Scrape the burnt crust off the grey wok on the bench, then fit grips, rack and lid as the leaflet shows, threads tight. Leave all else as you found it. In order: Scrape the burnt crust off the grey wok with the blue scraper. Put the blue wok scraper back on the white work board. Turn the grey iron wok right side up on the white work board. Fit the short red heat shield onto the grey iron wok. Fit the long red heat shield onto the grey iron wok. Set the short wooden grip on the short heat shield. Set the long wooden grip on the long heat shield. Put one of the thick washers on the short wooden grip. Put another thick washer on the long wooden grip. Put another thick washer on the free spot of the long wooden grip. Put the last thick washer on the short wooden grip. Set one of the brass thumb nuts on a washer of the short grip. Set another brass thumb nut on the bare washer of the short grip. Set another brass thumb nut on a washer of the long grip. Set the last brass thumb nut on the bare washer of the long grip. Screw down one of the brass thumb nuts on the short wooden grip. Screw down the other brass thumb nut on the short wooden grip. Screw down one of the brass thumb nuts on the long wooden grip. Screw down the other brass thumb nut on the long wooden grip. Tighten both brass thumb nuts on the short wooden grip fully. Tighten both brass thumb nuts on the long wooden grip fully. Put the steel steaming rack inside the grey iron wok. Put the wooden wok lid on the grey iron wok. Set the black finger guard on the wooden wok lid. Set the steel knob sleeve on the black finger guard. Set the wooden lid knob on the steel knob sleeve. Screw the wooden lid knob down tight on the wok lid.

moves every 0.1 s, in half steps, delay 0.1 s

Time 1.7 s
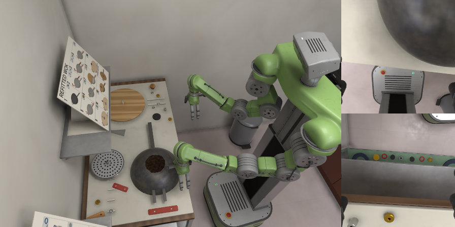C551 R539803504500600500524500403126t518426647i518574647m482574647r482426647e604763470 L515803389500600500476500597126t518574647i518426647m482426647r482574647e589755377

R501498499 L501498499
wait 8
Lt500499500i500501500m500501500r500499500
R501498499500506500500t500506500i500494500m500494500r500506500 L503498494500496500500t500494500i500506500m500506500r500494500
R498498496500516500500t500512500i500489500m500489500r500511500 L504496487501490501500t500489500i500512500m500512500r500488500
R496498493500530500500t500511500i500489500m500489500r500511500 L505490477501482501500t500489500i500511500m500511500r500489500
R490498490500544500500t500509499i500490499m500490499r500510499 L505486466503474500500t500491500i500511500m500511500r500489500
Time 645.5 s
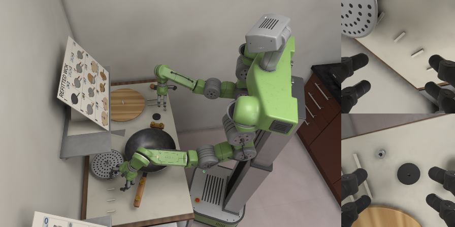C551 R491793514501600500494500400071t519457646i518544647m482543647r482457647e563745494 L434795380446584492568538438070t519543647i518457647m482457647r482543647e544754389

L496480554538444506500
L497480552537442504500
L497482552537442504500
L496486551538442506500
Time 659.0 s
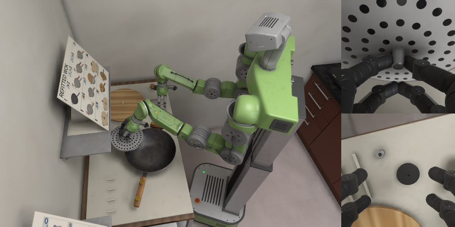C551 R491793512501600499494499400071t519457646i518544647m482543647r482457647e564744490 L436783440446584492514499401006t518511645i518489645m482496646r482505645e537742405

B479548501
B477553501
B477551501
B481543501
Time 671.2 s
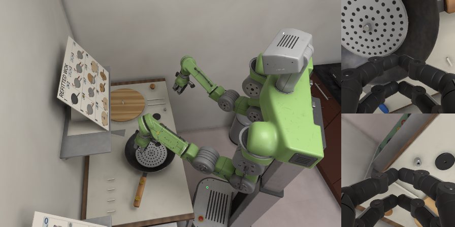C551 R517778523485598513435500424000t518494646i518507646m482505646r482492646e582741468 L462778418483598510451500413000t518506646i518494647m482494646r482507646e539736375

Lm500503498 B502480515
B502474520
Lt500498498r500497498 B503468525
B504462530
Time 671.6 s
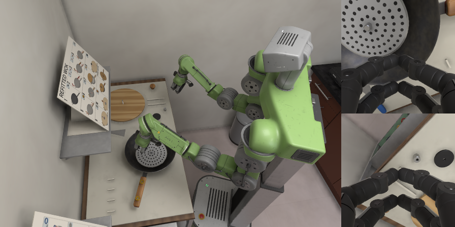C551 R514778526485598513438500422000t518494646i518507646m482505646r482492646e581741473 L463778418482598509454500411000t518506646i518494647m482494646r482507646e541736379

B505456535
Lt500497499 B505451539
Ri500497499 B506447542
B506443545
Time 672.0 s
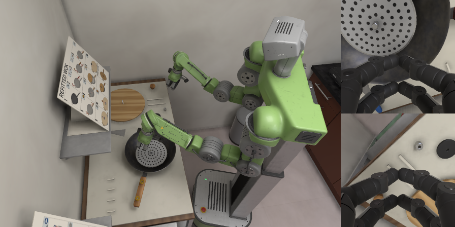C551 R504778535483598511447500415000t518494646i518507646m482505646r482493646e575741492 L465778422481598507464500407000t518507646i518494646m482494646r482507645e548736393

B507440548
Rr500503498 B507437550
B508435552
B508433553
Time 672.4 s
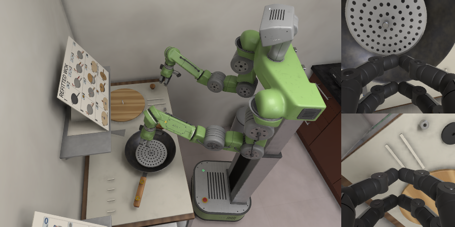C551 R492778543482598509457500410000t518494646i518507646m482505646r482492646e569741507 L468778427480598505476500403000t518507646i518494646m482494646r482507645e552736406

B509432554
Rm500497498 B508433554
B508434553
B508434552
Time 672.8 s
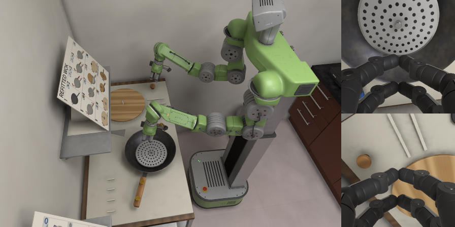C551 R475778552481598506472500404000t518494646i518507646m482505646r482492646e557741527 L469778433480598502491500400000t518507646i518494646m482494646r482507645e556736425

B508436550
B507439549
B506443546
Lt500498499i500503499 B506447543
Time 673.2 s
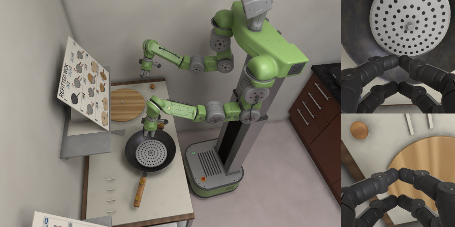C551 R459778558480598503486500401000t518494646i518507646m482505646r482492646e543741545 L470778439480598499505500400000t518507646i518494646m482494646r482507645e557736443

Rt500502499 B505451539
B505456535
Li500503498 B504461531
B503467526
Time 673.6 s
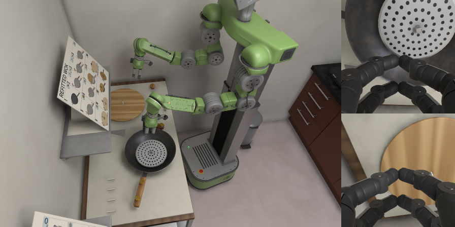C551 R445778560480598500497500400000t518494646i518507646m482505646r482492646e531741557 L470778443480598496517500401000t518507646i518494646m482494646r482507645e556736458

B502473521
B502480516
Li500503499 B501487511
B500493505
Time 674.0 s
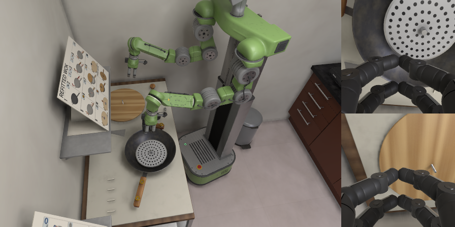C551 R437778561480598499504500400000t518494646i518507646m482505646r482492646e522741564 L469778446481598495523500403000t518507646i518494646m482494646r482507645e554736467

hold
hold
hold
Lt500497499r500496499
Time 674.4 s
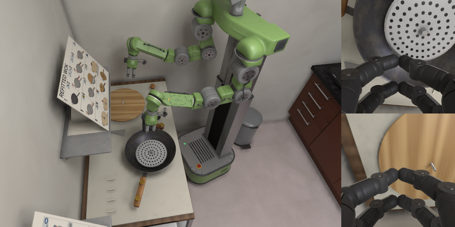C551 R437778561480598499505500400000t518494646i518507646m482505646r482492646e522741564 L469778446481598495524500403000t518507646i518494646m482494646r482507645e554736467

hold
hold
Rt500503499
hold
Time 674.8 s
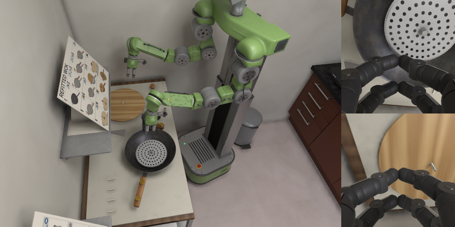C551 R436778561480598499505500400000t518494646i518507646m482505646r482492646e522741564 L469778446481598495524500403000t518506646i518493646m482494646r482507646e554736467

hold
R503500500 L503500500
R503508500e497510500 L503508500e497510500
R503522500e497524500 L503522500e499524499
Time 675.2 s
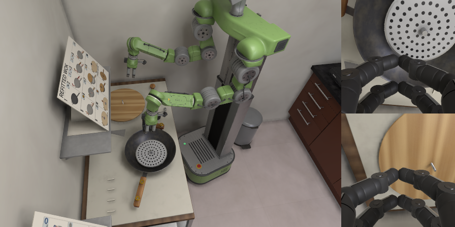C551 R437778561480598499505500400000t518494646i518507646m482505646r482492646e522741565 L469778446481598495524500403000t518506646i518493646m482494646r482507646e554736467

R503538500e499538499 L503538500e499538499
R501550499e500546500 L503550500e499546499
R501556499e500550500 L503558500e500552500
R503552500e500550500 L503554500e499550499
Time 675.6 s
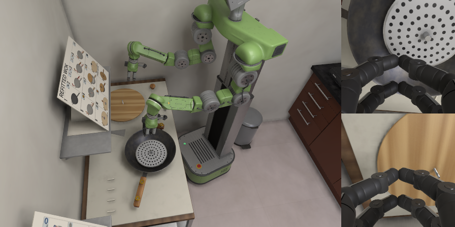C551 R436787561480598499505500400000t518494646i518507646m482505646r482492646e522748565 L469787446481598495524500403000t518506646i518493646m482494646r482507646e554742467

R503544500e497548500 L501546499e497548500
R503542500t500502499e497548500 L503542500e497546500
R503542500e497548500 L503544500e499546499
R503544500e497546500 L503546500e499546499
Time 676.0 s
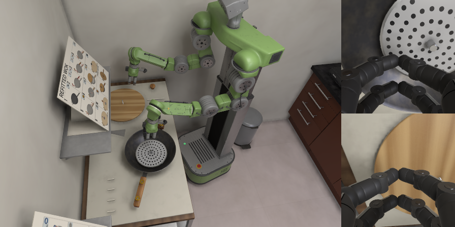C551 R437797561480598499505500400000t518494646i518507646m482505646r482492646e522758565 L469797446481598495524500403000t518506646i518493646m482494646r482507646e554753467

R503544500e497544500 L501544499t500498499e497546500
R501542499e497544500 L501540499e497544500
R501532499e496540499 L503532500r500497499e496540499
R503518500e496528499 L503520500e497528500
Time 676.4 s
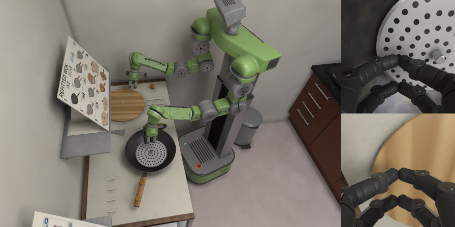C551 R436806561480598499505500400000t518494646i518507646m482505646r482492646e522768565 L469806446481598495524500403000t518507646i518493646m482494646r482507646e554762467

hold
hold
R503500500
hold
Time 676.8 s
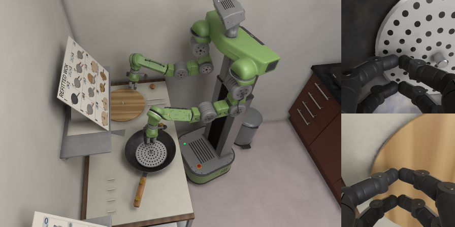C551 R437808561480598499505500400000t518494646i518507646m482505646r482492646e522771565 L469808446481598495524500403000t518507646i518493646m482494646r482507646e554765467

hold
R494500503499506499500 L497496509499506499500
R485502508497512500500 L492488523496516499500
R468506514496524499500 L482478543494530497500
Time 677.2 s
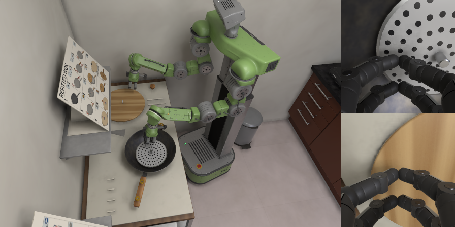C551 R436808561481598499502499400000t518494646i518507646m482505646r482492646e521771565 L469807447481598495521499402000t518507646i518493646m482494646r482507646e554765467

R454510520493534496500 L471468560493544496500
R439514525489548495500 L464460576489556495500
R427516531487556496500 L459460588487564493500
R423516532487560496500 L458478592487568493500
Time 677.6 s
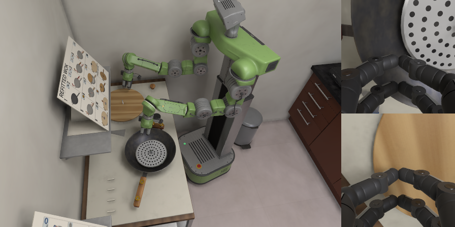C551 R423811566484599498470493405000t518494646i518507646m482505646r482492646e508767566 L461800463483598494482491402000t518507646i518493646m482494646r482507646e546760472

R422516534487560496500t500503499 L456500591488568492500
R422516534487562496500 L458532589488566492500
R423516532487560496500 L458554589490566493500
R432514529487556496500 L462570585491564495500
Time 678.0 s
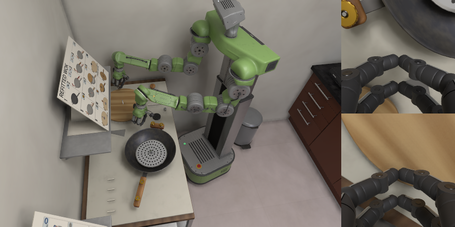C551 R406815573487599495433487427000t518494646i518507646m482505646r482492646e492759570 L451805481487599493439486422000t518507646i518493646m482494646r482507646e536759480

R441514525490548499500 L466570577490558496500
R458512518493536499500 L475558559491544497500
R473510511494522500500m500496499e466494510 L484542540496530499500e485504516
R487504505499512501500 L494524519500516500500t500497499
